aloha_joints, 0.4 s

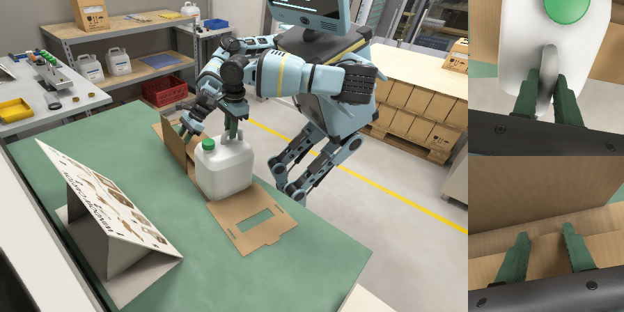R joints 124 -2 -117 63 -112 47 69, 690 57 845, 60 15 -78, 24 -97 0, 39. L joints -27 136 62 91 -68 85 54, 552 283 1018, 3 0 -100, 23 -97 1, 18. Torso joints 374. Base. Camera 796 964 1503, -28 -73 -63, -94 32 4
[-0.477, 2.381, 1.078, 1.586, -1.181, 1.477, 0.946, 0.17, 2.159, -0.039, -2.046, 1.106, -1.951, 0.815, 1.203, 0.35, 0.374, 0.000, 0.000, 0.000]

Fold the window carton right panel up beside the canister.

[-0.489, 2.380, 1.069, 1.586, -1.185, 1.471, 0.949, 0.00, 2.159, -0.039, -2.049, 1.106, -1.954, 0.821, 1.202, 0.26, 0.373, 0.000, 0.000, 0.000]
